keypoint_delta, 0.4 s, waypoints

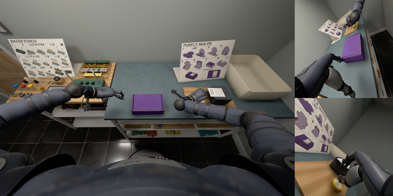R 368 583 398, 62 72 31, 62 -69 37, 30, tips 15 24 124, 24 69 126, 6 69 125, -10 40 66, -21 39 60. L -209 545 328, 11 99 7, -87 13 -48, 96, tips 15 13 123, 23 -102 126, 7 -106 125, -10 -40 66, -21 -39 59. Base. Head 0 57. Camera 1547, 0 84 54, 100 0 0

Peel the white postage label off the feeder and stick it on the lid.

R531503525524489492528474478t500500500i500500500m500500500l500500500 L472498474510503501505495508t501499500i500497498m500500500r500499499l500500500 B500500500
